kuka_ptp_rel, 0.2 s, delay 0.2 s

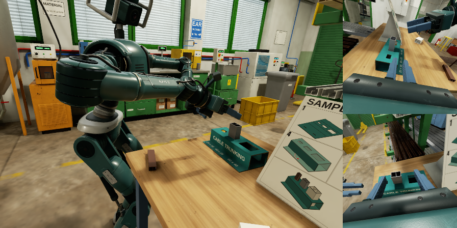R joints 85 81 -96 131 33 -32 52, 493 -240 172, 81 36 -45, 44 -89 8, 74. L joints 88 29 -119 114 -40 -27 -56, 441 -85 107, 42 -88 -23, -90 -43 1, 16. Torso joints 360. Base. Camera 307 -879 371, -3 95 -32, 100 5 4

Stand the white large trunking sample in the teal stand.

R: PTP_REL {A1 2.34, A2 1.41, A3 1.14, A4 -3.26, A5 11.95, A6 -5.64, A7 -16.51}
R: GRIP(87.7)
